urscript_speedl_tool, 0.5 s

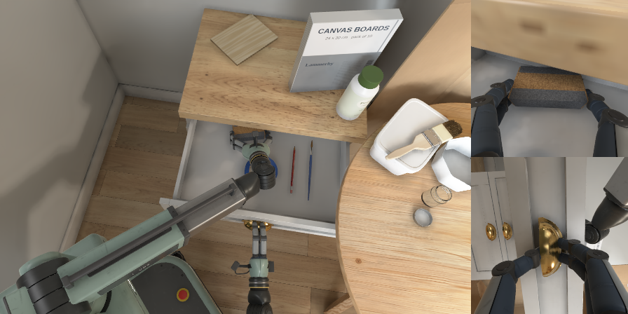R 105 982 178, 0 -2 100, 0 -100 -2, 11, tips 0 -11 143, 12 17 146, -12 16 144. L 86 981 502, -12 55 83, 99 0 14, 106, tips 0 60 147, 12 -62 148, -12 -62 148. Camera 1006, 3 92 39, 100 -4 0

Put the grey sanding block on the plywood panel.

speedl(in_tool([0.000, 0.000, 0.000, 0.00, 0.00, 0.00]), a=5) # right
rq_move(255) # right
set_thumb([0.000, 0.002, 0.000]) # right
set_index([0.000, -0.002, 0.000]) # right
set_middle([0.000, 0.002, 0.002]) # right
speedl(in_tool([0.018, -0.061, -0.186, -0.15, 0.05, 0.10]), a=5) # left
rq_move(72) # left
set_thumb([0.000, -0.003, -0.001]) # left
set_index([0.000, 0.000, 0.000]) # left
set_middle([0.000, 0.002, -0.001]) # left
